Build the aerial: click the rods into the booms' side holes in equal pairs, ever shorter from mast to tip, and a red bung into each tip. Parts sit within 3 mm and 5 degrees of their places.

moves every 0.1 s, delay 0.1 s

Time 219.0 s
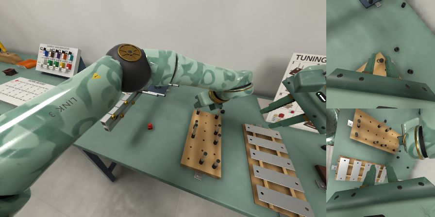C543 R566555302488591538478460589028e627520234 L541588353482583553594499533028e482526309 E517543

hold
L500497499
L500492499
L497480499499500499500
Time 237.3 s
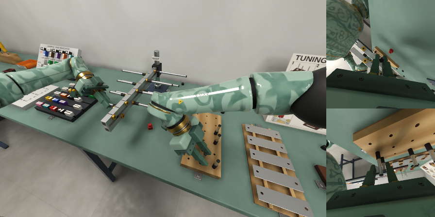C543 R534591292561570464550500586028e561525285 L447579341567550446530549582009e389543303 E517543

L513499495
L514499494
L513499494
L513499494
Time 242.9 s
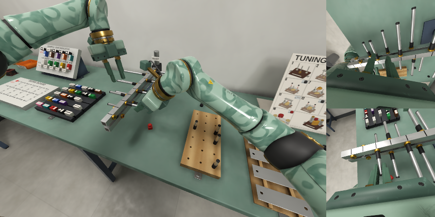C543 R476573332434572524535501594009e569560282 L456558357516597482576500565028e404521311 E517543

R487499505
R489500504
R496500502
R503499499
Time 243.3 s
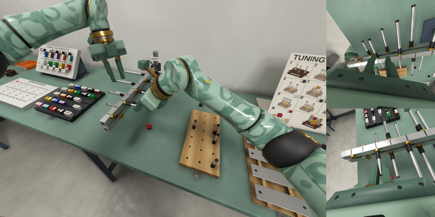C543 R475573332435572524535501594009e567559283 L456558357516597482576500565028e404521312 E517543

R503499499
R502499499
hold
R501499499
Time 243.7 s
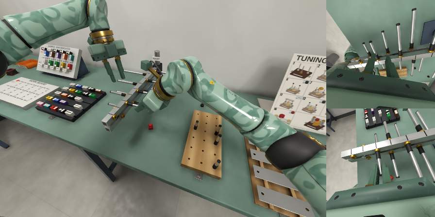C543 R477573332434571524535500594009e570560282 L457558357516597482576500565028e405521311 E517543

R501499499500500501519
R502499499
hold
hold
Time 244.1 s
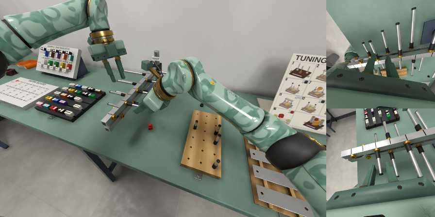C543 R477573332434571524535501594028e570560282 L457558357516597482576500565028e405521311 E517543

R500498499
R502489498
R506478498500500498500
R515470498499501494500
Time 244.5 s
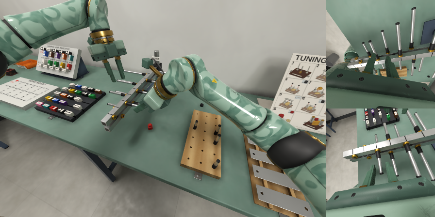C543 R478570331434571524535501594028e570559282 L457558357516597482576500565028e405521311 E517543

R525468498498502488500 L500499499
R535471498496503484500 L503499498
R540478499495504482500 L507500494
R546484501495504481500 L522503485504504498500
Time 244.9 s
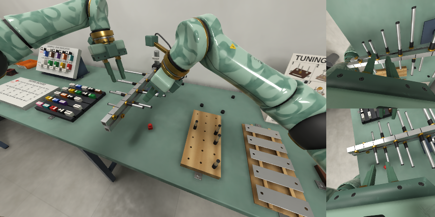C543 R489558331449583523538498593028e574543284 L457558357516597482576500565028e405521311 E517543

R551488502494504481500e511463495 L537506477509509497500
R555491503493504482500 L543507474512511497500e499507501
R558495504493503482500 L545507475514512496500e504503503
R561497506493503482500 L547508476515513497500e510504506
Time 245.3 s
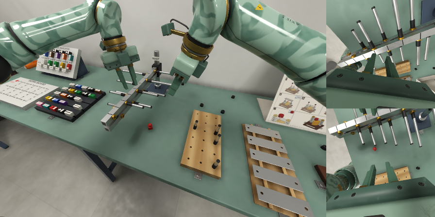C543 R511553332474595517542495591028e579528281 L472561348518598493583489555028e404523312 E517543

R561500507492503483500 L549509477516512498500
R561503508492503485500 L551510478516512499500
R560505508492502487500 L551510479516511500500
R560507508491501488500 L552510481516510502500
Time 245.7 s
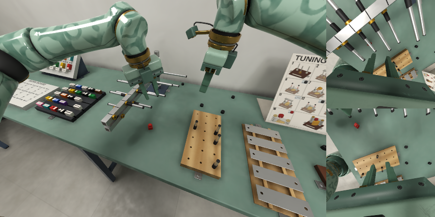C543 R537554335496600507545496589028e584517277 L493565338520597512591477535028e411525315 E517543

R559508509491500490500 L552511483516509504500
R558510510491500492500 L553511485516508505500
R555512510492499493500 L553512486516508506500
R542510508 L553513488516508508500
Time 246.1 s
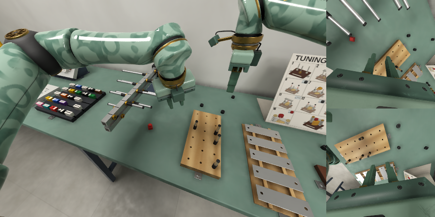C543 R561557339509599493545502589028e584513276 L515570332517593532596477518028e431522320 E517543

R526507505498499498500 L552513489515507510500
R512504503 L552513491515507512500
R503501501 L550515493514506512500
L548518495511505510500
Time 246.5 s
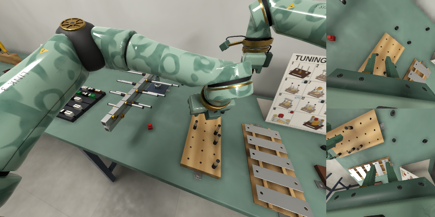C543 R571560341511599490544504590028e583514277 L537576327507586550599490504028e460518317 E517543

L544522496507503507500e554517478
L530526497504502504500
L514528497
L504523498
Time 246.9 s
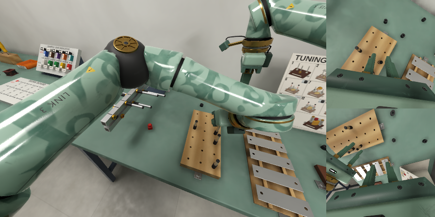C543 R571560341511599490544504590028e583514277 L553586325501582558600500499028e483523308 E517543

L500517498
L500509498
hold
hold
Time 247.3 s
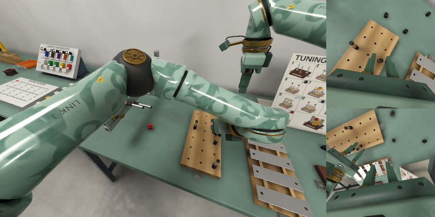C543 R571560341512599490544504590028e583514277 L554593324501582558600499499028e485527307 E517543

hold
L499500499500500500472
hold
hold
L500499500
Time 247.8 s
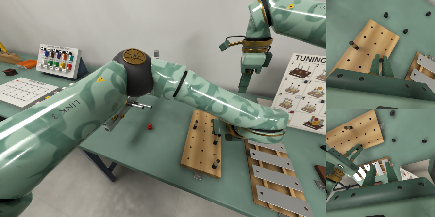C543 R571560341512599490544504590028e583514277 L554593324501582558600499499009e485527307 E517543

L500494500
L500486500
L494477501499499500500
L484470503497498499500
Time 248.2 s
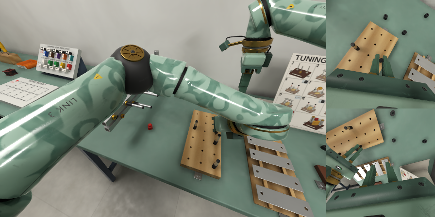C543 R571560341512599490544504590028e583514277 L553589325501582558600499499009e485526307 E517543

L473468506493497497500
L462469510488495495500e452487521
L454472511484493494500e444493522
L451476511483492494500e440498519
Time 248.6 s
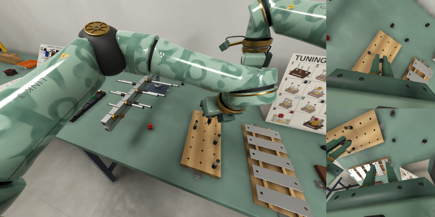C543 R571560341511599490544504590028e583514277 L543578327503587550600495503009e472518313 E517543

L451478511483491494500
L452480510484490494500
R497501498500500499500 L452481509484490493500
R492505496501500498500 L453483509484490493500
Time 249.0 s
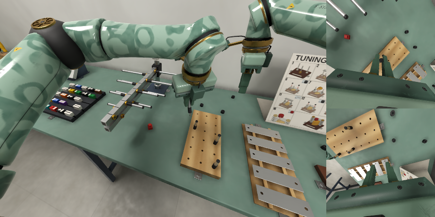C543 R571560341512599490544504590028e583514277 L520567332508596526597487520009e447518319 E517543

R484512490501500494500 L453485509484489493500
R475520479500500487500e502506502 L453486508485488493500
R471524469498501483500 L454486506485489492500
R474522462496502482500 L455487505486489492500
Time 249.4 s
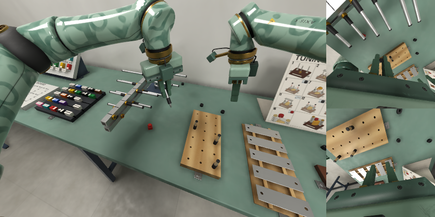C543 R564565336521597491544499590028e584516277 L503561336515599508592483536009e425520318 E517543

R481519459494503482500 L456488505486488492500
R486517458491504482500 L457489505486488492500
R491519461489504483500 L458491504486488492500
R494521467488504484500 L459492503487489491500
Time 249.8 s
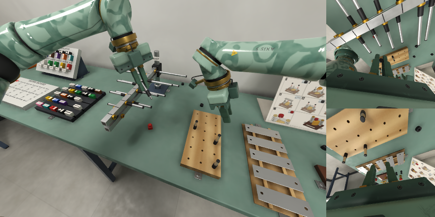C543 R555574320545587482547494588028e580515278 L484556339528596491582482554009e407524313 E517543

R495526476488503487500 L459492502487488491500
R494531488490503490500 L460493501487488491500
R494532495493502494500 L461495500487488491500
R495525499 L461497500487488491500
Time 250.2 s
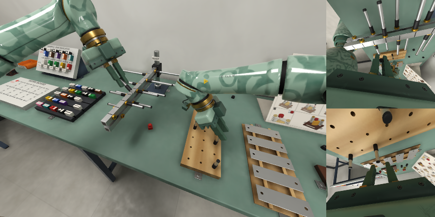C543 R553587310561571465550499586028e570520282 L465553340545587478567484573009e393529306 E517543

R497515501 L462499498488489490500
L463501495488489490500
R500501500 L466508493488488490500
L471516491488488490500
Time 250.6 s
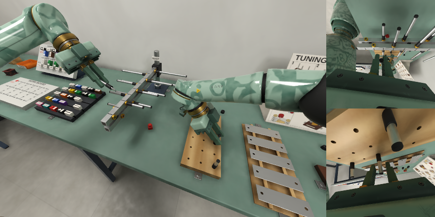C543 R551593310561570464550500586028e566526284 L449553339561574472551490585009e382534296 E517543

L482525489489489490500
L494536487490490490500
L502536489492492492500
L504529493
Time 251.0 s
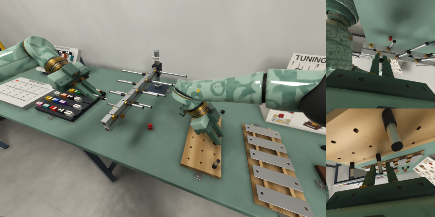C543 R552593310561571464550500586028e567526284 L443566335575560472536497593009e374539285 E517543

L504517496499499499500
hold
hold
hold
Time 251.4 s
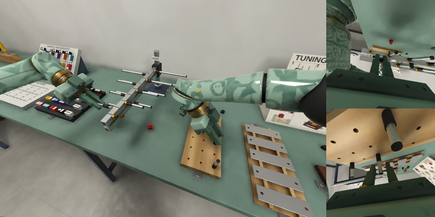C543 R551593310561571464550500586028e567526284 L444572333577557473534499594009e372541282 E517543

L502500499
L505501498
L509500496
L511499495
L513499494
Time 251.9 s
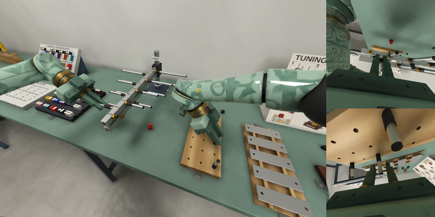C543 R552593310561571464550500586028e567526284 L446572333577557472534499594009e372541283 E517543

L514500494
L513500494
L514500494
L514500494
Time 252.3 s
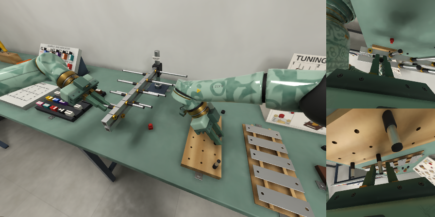C543 R552593310561570464550500586028e567526284 L450572331577558473534498594009e373541283 E517543

L512500494
L505500497
L498500499
L497500500
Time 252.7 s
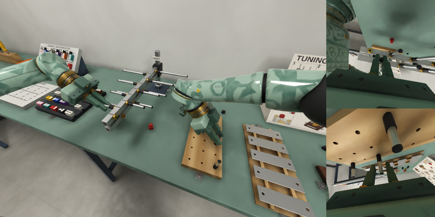C543 R552593310561570464550500586028e567526284 L450572331577558473534499594009e373541283 E517543

hold
hold
R500500499500500499472 L499500500500500499519
L499500500
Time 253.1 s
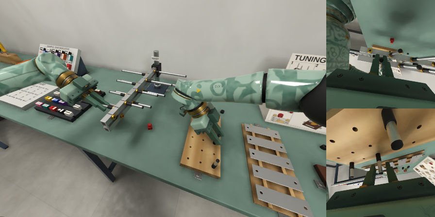C543 R551593310561571464550500586028e567526284 L449572331577558473534499594009e372541283 E517543

R500499500500500500500
R500499500
R500497500 L501497499
R499489499 L502487499500501501500
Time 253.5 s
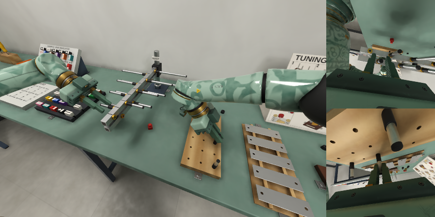C543 R552593310562570464550500586009e566526284 L449572331577557473534498594028e372541283 E517543

R499478500501500501500e504487497 L503476499501501503500
R497470504504499506500 L507472500505504507500
R494469508507498511500 L512473503509507511500
R486478510509498514500 L517478507510508514500e516488524
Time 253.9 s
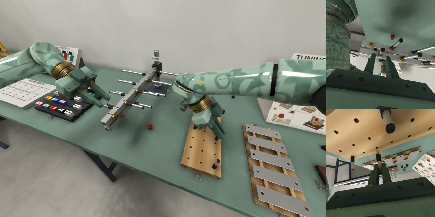C543 R551585311559573466550499587009e569521283 L451564331574562473537498593028e374539285 E517543

R478490510511497516500 L521482509511507515500
R472498507511497516500 L524487511512507515500
R470501503511497516500 L526490512511507515500
R468501500511496516500 L527492513511506515500
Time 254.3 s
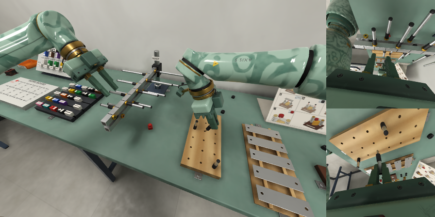C543 R544579315545587479547497588009e575520281 L458557334558578476546492588028e382534296 E517543

R468501499511496517500 L529494514512505515500
R468500498511496517500 L530497514513505514500
R467500498511496516500e510525500 L531499514513505515500
R468500498511496516500 L532501515512504515500
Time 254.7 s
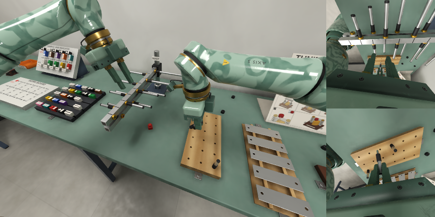C543 R529579315521598498543493590009e581527281 L471554341535593488557489582028e396527308 E517543

R467500498511496516500 L533502515512503515500
R467500499511495517500 L533504515512502515500
R467500500510495517500 L533505515512501515500
R468500501510495516500 L530507512510500512500
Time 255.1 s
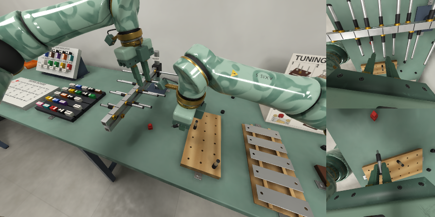C543 R515579315497599515539487591009e583538281 L485555348513599504563489577028e415519315 E517543

R467500502511495516500 L525507509507500508500
R467500503511495516500 L514504505
R467500504510495517500
R467500505510495517500e495536495
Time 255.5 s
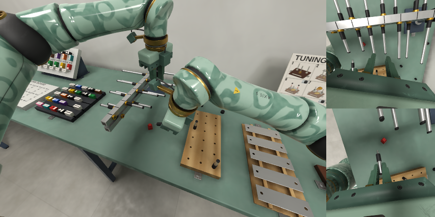C543 R501580316473592529536482591009e583549281 L495558352500599514565490576028e429515318 E517543

R467501506511495517500
R466501507511495516500
R466501509510495515500
R470502509507496511500
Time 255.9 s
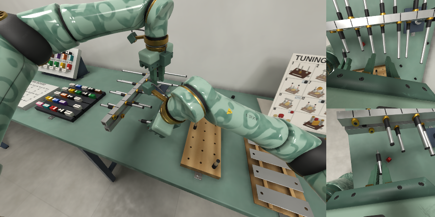C543 R489580318453580538535478591009e580563278 L495558352501599514565489576028e429515318 E517543

R476502507504497507500
R487500504
R495500500
hold
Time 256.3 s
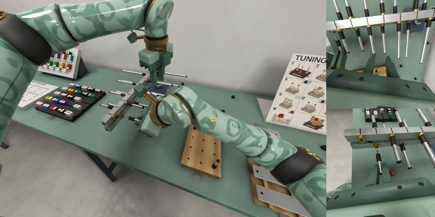C543 R477580322440568541533475591009e574569277 L495558352501599514565489576028e429515318 E517543

hold
R498499500
R495499501
R491499502
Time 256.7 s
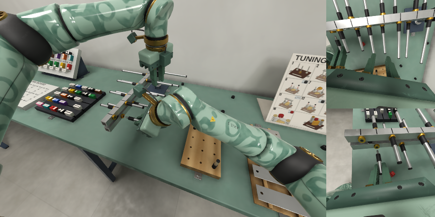C543 R477580322440568541533474591009e574569278 L495558352501599514565489576028e429515318 E517543

R489500503
R488500504e491492505
R487500504e491490506
R487500504
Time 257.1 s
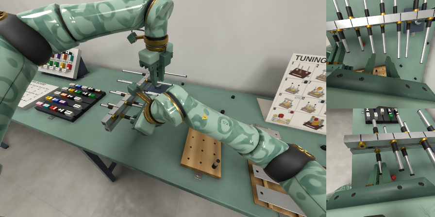C543 R473580324440568541533475591009e570568279 L495558352501599514565489576028e429515318 E517543

R487500504
R487500504
R489500504501500501500
R496500501
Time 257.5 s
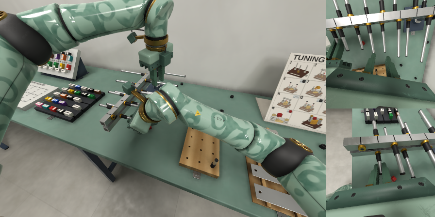C543 R470580325441570541533475591009e567565281 L495558352500599514565489576028e428515318 E517543

R503500499
R503500498
hold
hold
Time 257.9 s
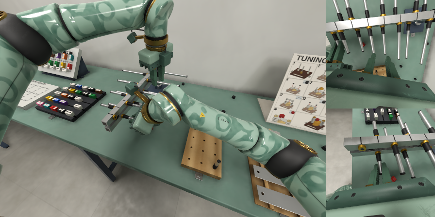C543 R472580324441569542534474591009e570566280 L495558352501599514565489576028e429515318 E517543

hold
R502500499500500500519
hold
hold
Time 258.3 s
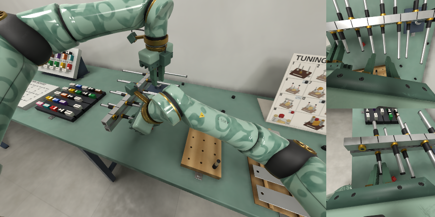C543 R472580324441569542534474591024e570566280 L495558352501599514565489576028e429515318 E517543

R500499499
R499498499
R500490496
R503480492
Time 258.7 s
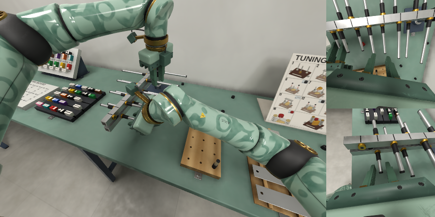C543 R472580324441569542534474591028e570566280 L495558352501599514565489576028e429515318 E517543

R510471486499499499500
R517467480498499497500
R527469474495499491500
R536473470493498486500
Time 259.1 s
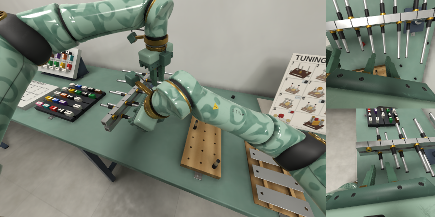C543 R476569318441570540533475591028e574558281 L495558352501599514565489576028e429515318 E517543

R543475467491497483500 L502502499
R546478466491498482500e520456496 L506507497501501502500
R547479466491498481500e519457493 L518518492503503507500
R548480467492499481500e519458490 L529527486506505512500
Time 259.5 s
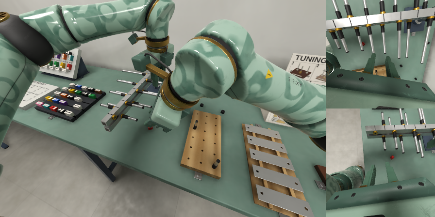C543 R493559305458585531525479594028e583540281 L497559352500599514565489575028e430516318 E517543

R550480468492499481500 L537529481508506514500
R551480468493500481500 L539527479509506514500
R550481469493501481500 L538524478510505514500
R551482470493501481500 L538523478511505514500
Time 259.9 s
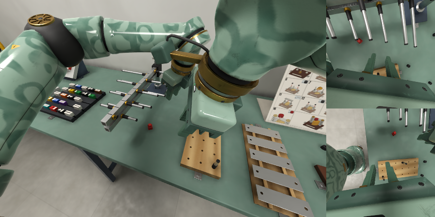C543 R513551292482596521519483597028e591523275 L511571345483595525572495569028e449516318 E517543

R553481470494502481500 L539525478512504513500
R553481471495503481500e519466470 L536525479511503512500
R553482473495503482500 L528528481508502508500
R550483475495503484500 L519529486504501503500
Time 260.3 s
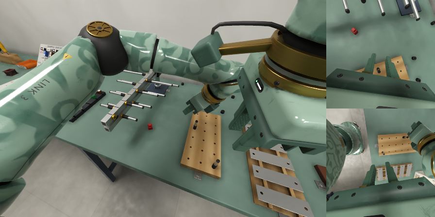C543 R532545281505599514518485597028e600508264 L525581337468586539576499565028e475519311 E517543

R537486482497503489500 L510524491502501501500
R521492489 L505517494
R508497496499500498500 L502508497
hold
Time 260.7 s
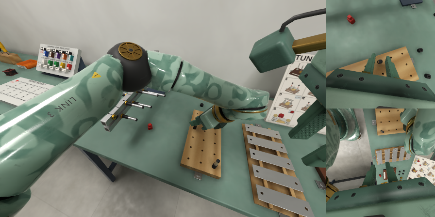C543 R551538272524597509519487597028e607499251 L532592331463582545577500564028e484525308 E517543

R500499500
hold
L500500500500500499472
hold
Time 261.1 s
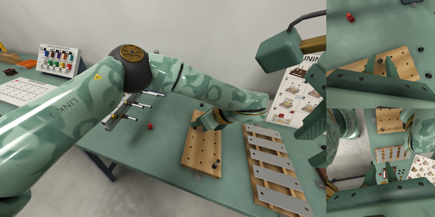C543 R552538272524597508519487597028e607499251 L533593331464582545577499564028e484526308 E517543

hold
L499499499
L499498499
L500493500
